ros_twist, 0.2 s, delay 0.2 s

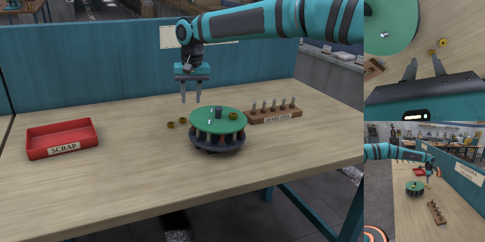R 730 -160 906, 0 0 -100, 76 65 0, 38. Base. Camera 225 545 1294, 53 -70 -48, -79 -61 0

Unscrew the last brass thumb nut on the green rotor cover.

twist: {linear: {x: -0.164, y: 0.021, z: 0.063}, angular: {x: -0.01, y: 0.03, z: -1.97}}
gripper: {position: 0.038}
cmd_vel: {linear: {x: 0.000, y: 0.000}, angular: {z: 0.00}}
